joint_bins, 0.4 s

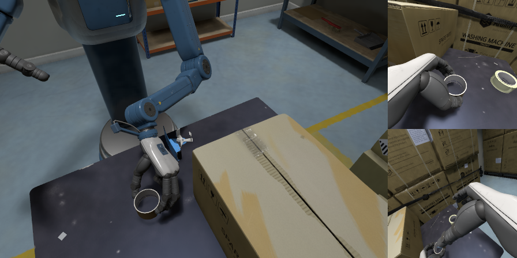R joints 28 45 -6 144 29 -96 104, 655 -291 1207, 63 52 -58, 66 -75 4, 136, tips 21 -15 175, 30 148 177, 6 149 178, -18 150 173, -40 147 146. L joints 30 9 -49 95 -10 -70 103, 800 -95 820, 38 -53 -76, -82 -58 0, 74, tips 22 -19 177, 33 -114 178, 9 -114 178, -14 -58 81, -31 -59 73. Torso joints 394. Camera 1172 -102 1521, -61 28 -74, 43 90 -1

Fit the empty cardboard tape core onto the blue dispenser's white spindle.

128 128 128 128 128 128 128 255 128 128 128 128 128 128 128 128 128 128 128 128 128 128 128 117 154 134 179 142 106 118 111 128 128 128 128 128 128 128 128 128 128 126 127 128 128 128 128
